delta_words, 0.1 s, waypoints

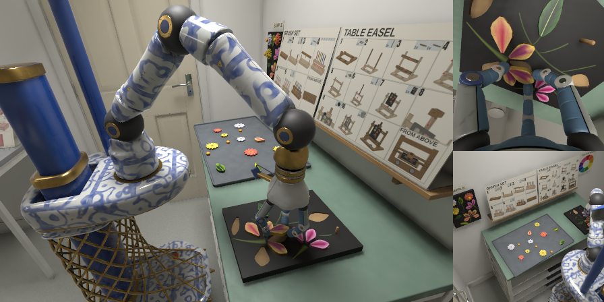R 115 415 360, 0 100 -1, 98 0 21, 35, tips 0 -44 147, 14 8 147, -15 8 148. Base. Camera 470, -3 49 87, 100 6 0

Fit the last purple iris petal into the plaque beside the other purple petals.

R down 5 near 2 tipaway 0 close 3t500501500i499499500m501499499 B500500500
